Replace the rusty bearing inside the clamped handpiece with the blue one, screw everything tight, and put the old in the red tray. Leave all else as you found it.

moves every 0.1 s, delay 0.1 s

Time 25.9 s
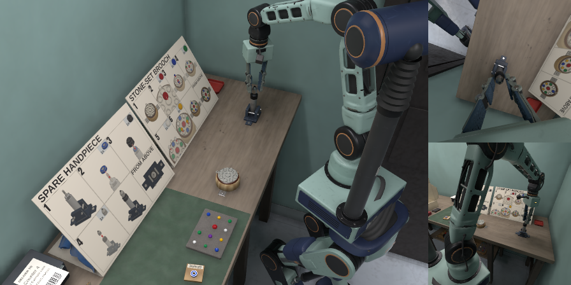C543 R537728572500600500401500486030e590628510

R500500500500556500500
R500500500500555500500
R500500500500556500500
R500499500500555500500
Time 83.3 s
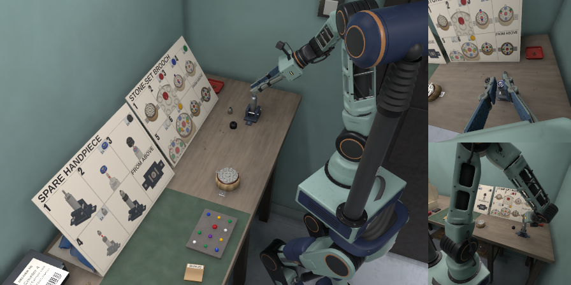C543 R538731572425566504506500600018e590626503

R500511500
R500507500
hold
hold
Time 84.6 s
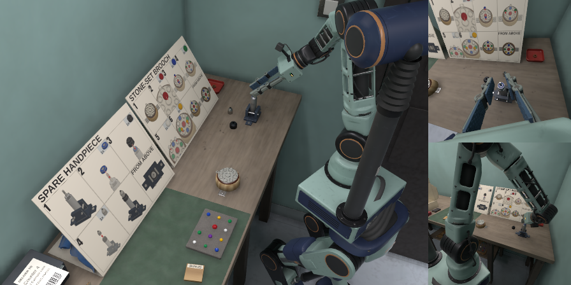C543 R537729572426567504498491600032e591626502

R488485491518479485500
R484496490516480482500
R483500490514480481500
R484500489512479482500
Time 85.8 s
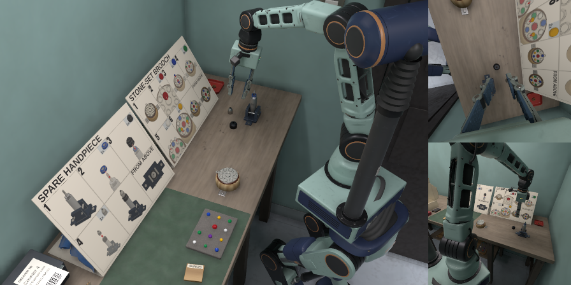C543 R520726559489599500403490520038e580627496

R495538497501450494500
R499540498500453498500
R501538500500458500500
R501530500500466501500e491505507
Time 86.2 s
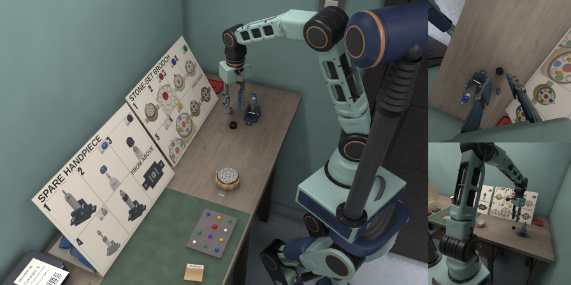C543 R517741558501600500413500451041e571632501

R500520500500476501500e494504504
R500511499500486500500e497502503
R500504500
hold
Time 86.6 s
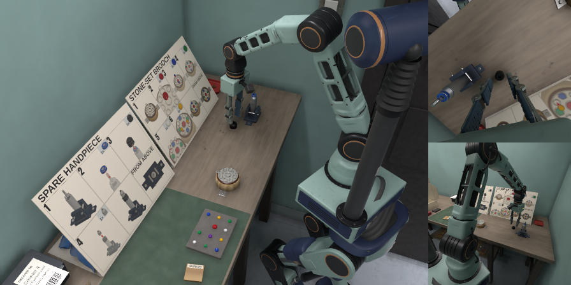C543 R517751557500600500438500422041e568634503

hold
hold
R500505500
R500511500
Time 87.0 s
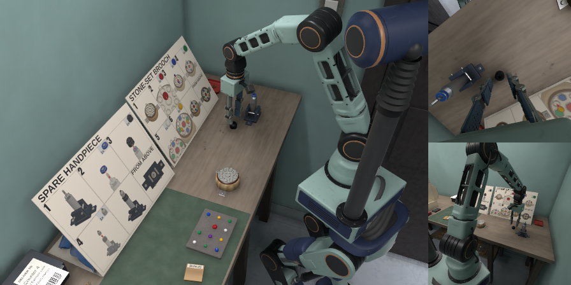C543 R517751557500600500438500422041e567634503

R500514500
R500515500
R500513499
R500510499
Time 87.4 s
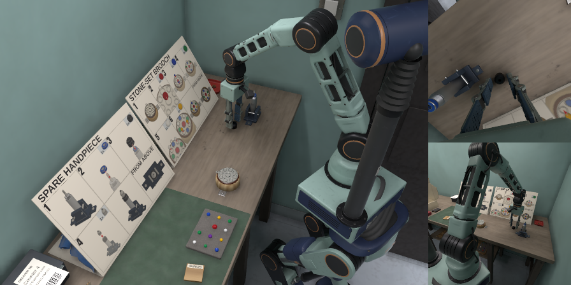C543 R517757557500600500438500422041e565636505

hold
R500502500
hold
R500500500500500500460
hold
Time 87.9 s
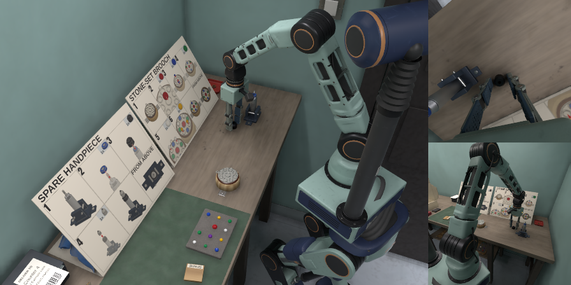C543 R517759557500600500438500422041e564636506

hold
hold
hold
hold
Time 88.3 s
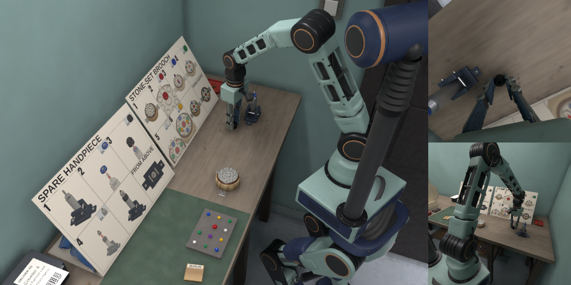C543 R517759557500600500438500422028e564636506

hold
hold
R500494500500491500500
R500486500500481500500
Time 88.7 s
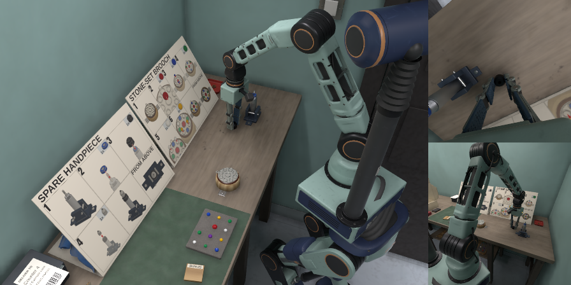C543 R517759557500600500439500421027e564636506

R500477500500471500500
R500471500500462500500
R500466500500455500500
R500464500500451500500
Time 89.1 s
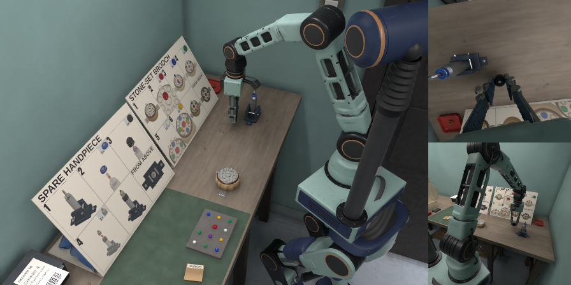C543 R517748557500600500484500401027e570633505

R500464500500450500500
R501465501500450499500
R503468502500451499500
R505472505500451500500
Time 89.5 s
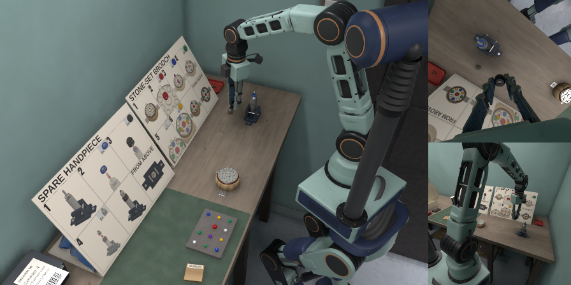C543 R518733557500600500555500417027e578630504

R510477508500450500500
R514482511500450500500
R518488515500450500500
R522493518500450500500
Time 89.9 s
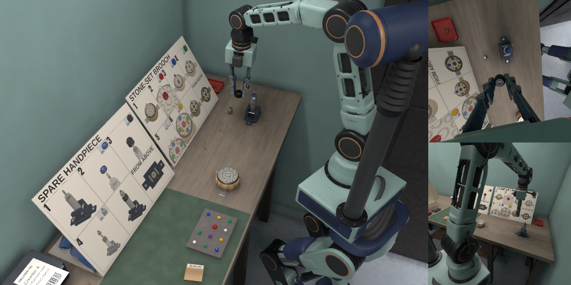C543 R523723561500600500597500477027e584628504

R525497520500450500500
R525499520500452499500
R517501513500467499500
R509502507501482499500
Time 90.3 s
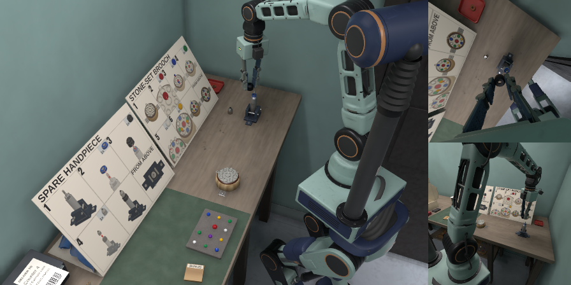C543 R533722569500600500589500545027e588628506

R504502503501489500500e507500506
R503502502500491500500e515501513
R505502503499492500500e520503519
R504502503499491501500e521504520
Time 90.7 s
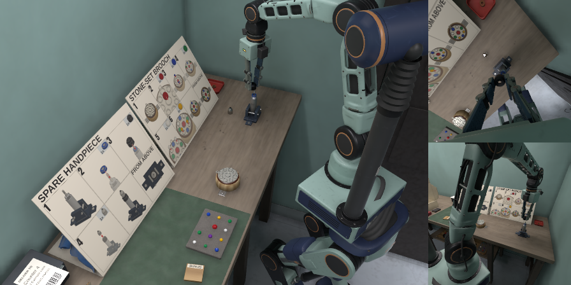C543 R535723571501600500580499559027e591628509

R503501503500491501500e522504519
R503501503500491501500e521505519
R503502502500490500500e522508522
R502505501499487500500e524512527
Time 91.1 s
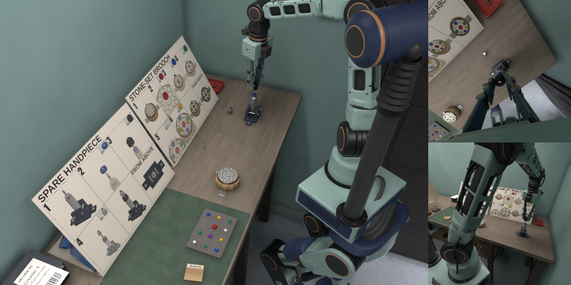C543 R536724572500600500571500570027e601630518

R501505501500489500500e520511524
hold
R499500499500499500500
hold
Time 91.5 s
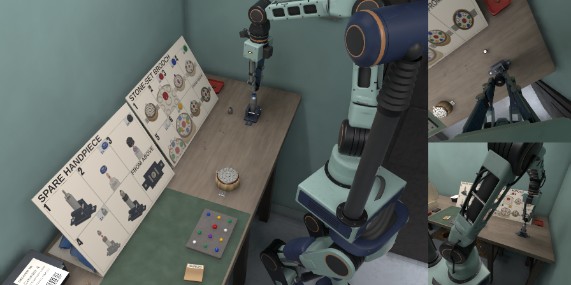C543 R537725573500600500563500578027e608633526

hold
hold
R500500500
R500504500
R500510500e506506510
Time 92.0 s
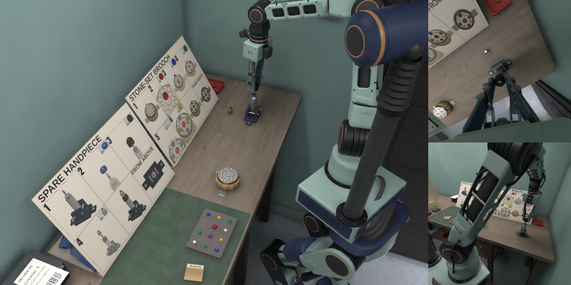C543 R537725573500600500563500578027e608633526

R500514500e509510516
R501515500e509510516
R500513499e507509514
R499510500e506508511
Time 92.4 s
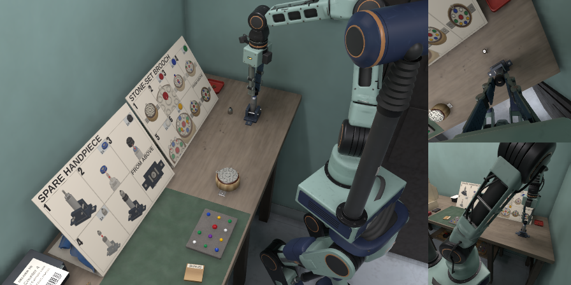C543 R537731572500600500562500578027e611637532

R500508500e505507509
R500507500e504506508
R500505500e503504506
hold
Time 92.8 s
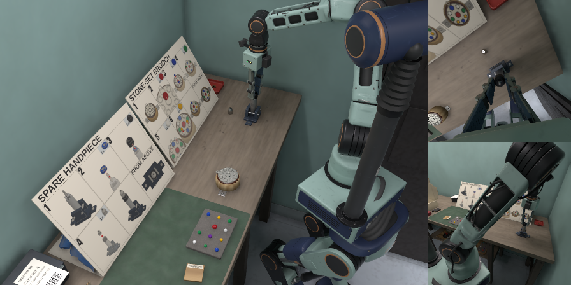C543 R537735573500600500563500578027e613640536

R500502499
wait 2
R500502499499511500500
R500502499499525500500
R500502499499539500500
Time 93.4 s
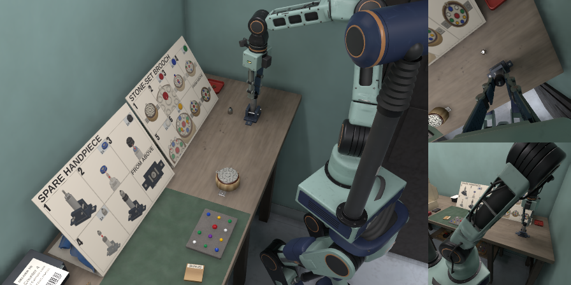C543 R537735573500600500567500574027e613640536

R500502499499549500500
R500502499499554500500
R500502499499555500500
R499502499499555500500
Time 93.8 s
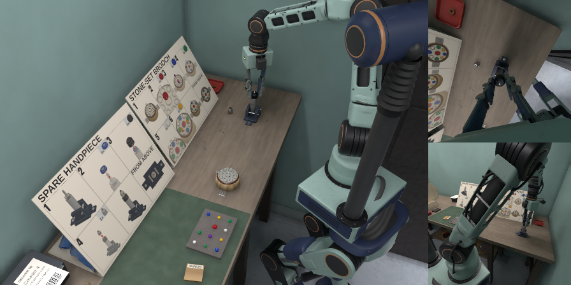C543 R537735573500600500599500516027e608635530

R499502499499555500500
R499502500499556500500
R499502500499555500500
R499502500500555500500e492497492
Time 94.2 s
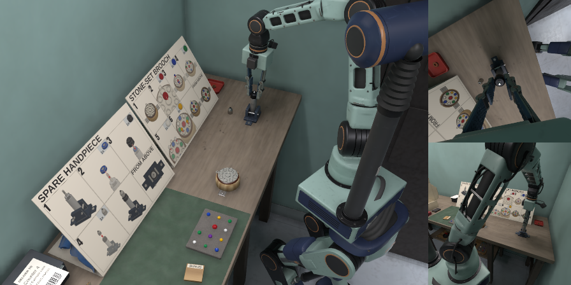C543 R537735573500600500579500439027e602632524

R499502500500555500500
R499502500499555500500
R499502500499554500500
R499502500499555500500
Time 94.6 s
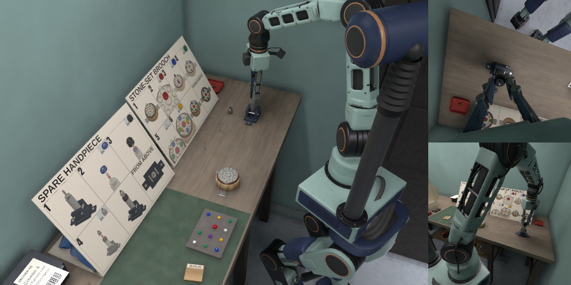C543 R537735572500600500509500400027e599631520

R499501500499556500500
R499501500499554500500
R499501501499555500500
R499501501499555500500
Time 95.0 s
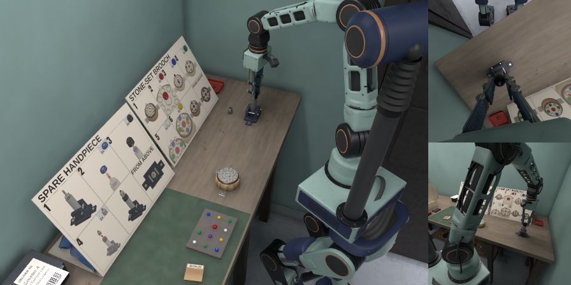C543 R537735572500600500434500425027e595630517

R499501501500555501500e497499498
R499501501500556501500
R499501501500555501500
R500501501500555501500
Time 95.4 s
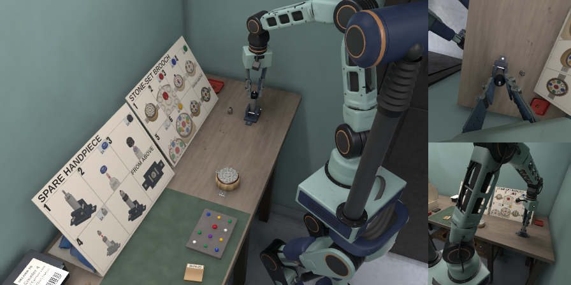C543 R537735572500600500400500497027e593629516

R500501501500555501500
R500501501500555501500
R500501501500555500500
R500501501500555500500
